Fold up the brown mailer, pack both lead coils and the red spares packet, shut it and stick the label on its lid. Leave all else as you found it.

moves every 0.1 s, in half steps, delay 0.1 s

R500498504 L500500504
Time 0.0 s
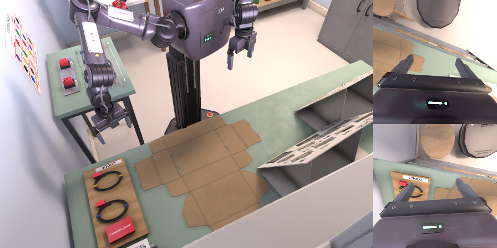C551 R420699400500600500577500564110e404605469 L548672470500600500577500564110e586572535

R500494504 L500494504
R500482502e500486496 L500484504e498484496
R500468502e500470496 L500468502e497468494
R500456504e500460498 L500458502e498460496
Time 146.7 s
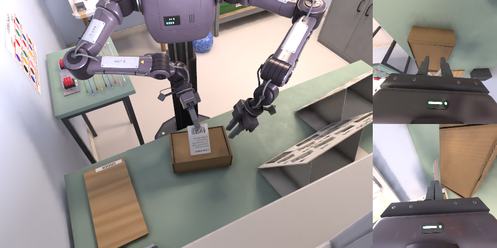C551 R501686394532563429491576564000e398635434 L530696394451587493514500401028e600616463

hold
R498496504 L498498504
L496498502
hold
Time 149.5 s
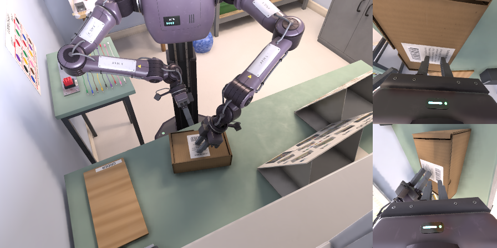C551 R491697410532569435491571570014e387636441 L500708388451587493514500401028e583624448

R410468486522500504540e441472541 L494500567
R412472481522502504540e445456535 L499512532
R412474478522502504540e449450537 L499520510
R416472477522500504540 L498520500
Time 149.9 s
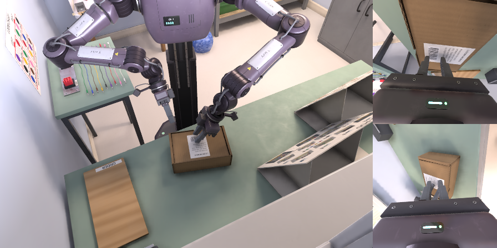C551 R472690406530579447489558581031e373628451 L499709399451587493514500401028e586626451

R443480487516500503532 L500512500
R480492498
hold
hold
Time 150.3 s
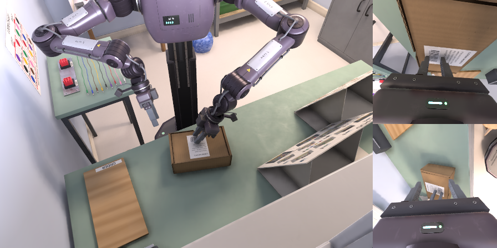C551 R462687404529584455488550586070e370624454 L498709399450586492514499401028e586626451

hold
L502512504
hold
R500498500
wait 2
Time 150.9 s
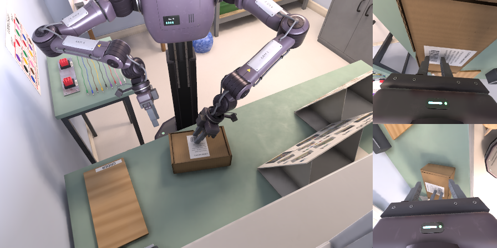C551 R462687404529584455488550586070e370624454 L498709399450586492514499401028e586626451

hold
hold
R502500500
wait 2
L508472505
L519434506502500500540
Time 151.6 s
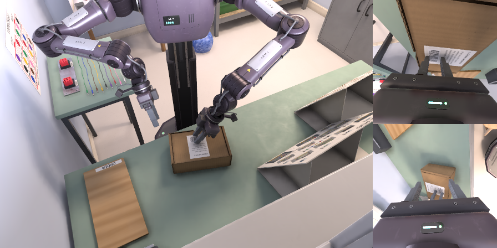C551 R462687403529584455488550586070e370624454 L499708399451587493514500401028e587625452

L541422511500500500540
L570440522500502500540
R503498506 L586454525500502500540
L592464524502500500539
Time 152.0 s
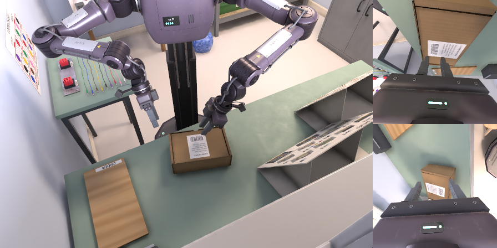C551 R462687403529584455488550586070e370624454 L510695402451587493513499401038e598618460

L592468524e545474554
L590468522
L590468522
L582470523
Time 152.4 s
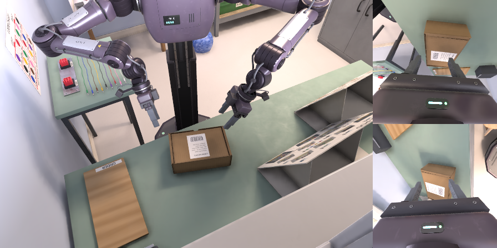C551 R462687403529584455488550586070e370624454 L533687407451587493513500401070e608613474

L550482516
hold
L500500500500500500500
hold
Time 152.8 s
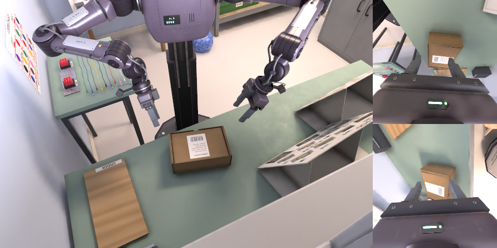C551 R462687403529584455488550586070e370624454 L540684409450587493513500401070e610612478

hold
hold
hold
hold
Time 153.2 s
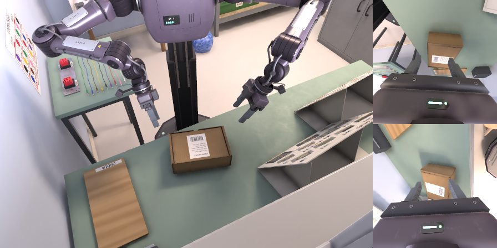C551 R462687403529584455488550586070e370624454 L540684409450587493513500401070e610612479

hold
hold
hold
hold
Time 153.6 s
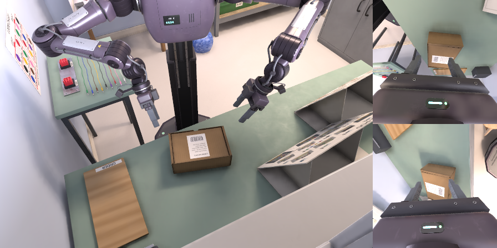C551 R462687403529584455488550586070e370624454 L540684409451587493513500401070e610612478

hold
hold
hold
hold
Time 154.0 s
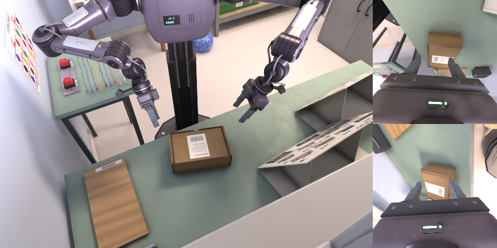C551 R462687403529584455488550586070e370624454 L540684409451587493513500401070e610612478

done
